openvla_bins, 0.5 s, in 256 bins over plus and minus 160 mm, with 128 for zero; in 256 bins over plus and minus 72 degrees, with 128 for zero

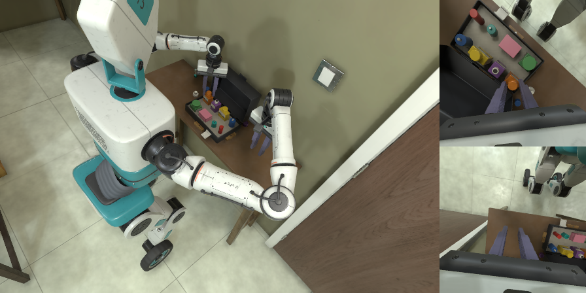R 141 8 985, -14 57 81, -66 -66 35, 30. L -52 -259 1272, -14 57 81, -99 -9 -11, 34. Base. Camera 980, 14 -57 -81

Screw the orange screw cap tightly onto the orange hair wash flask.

128 128 128 128 128 128 59 128 128 128 128 130 131 0 128 128 128
